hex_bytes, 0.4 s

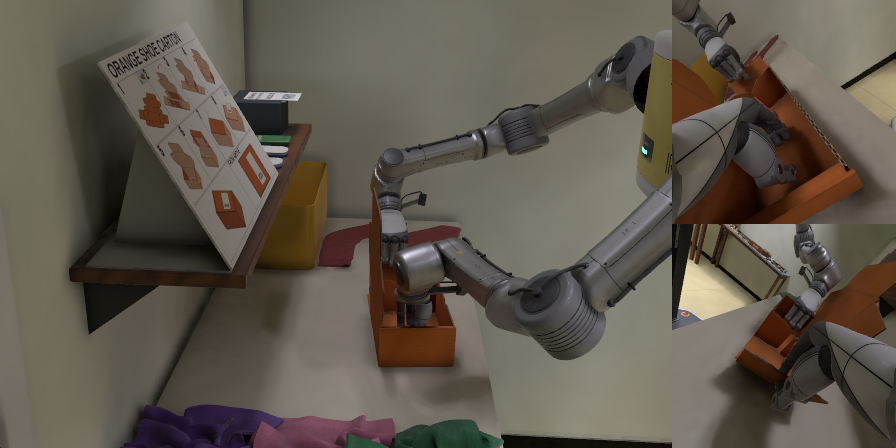R 148 752 1682, 0 97 -22, 3 -22 -97, 0, tips 16 31 122, 21 46 119, 7 47 70, -11 45 61. L 170 785 1435, 1 100 0, -1 0 -100, 38, tips 14 -22 133, 25 -77 134, 7 -76 134, -11 -79 132. Base. Camera 803, 0 35 94, 100 -1 0

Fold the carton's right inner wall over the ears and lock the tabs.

80188970D8717F77FDFFF8008008008008008008008077F48008137F6800800800800800800C63800800800800800800800800800800800800800800800
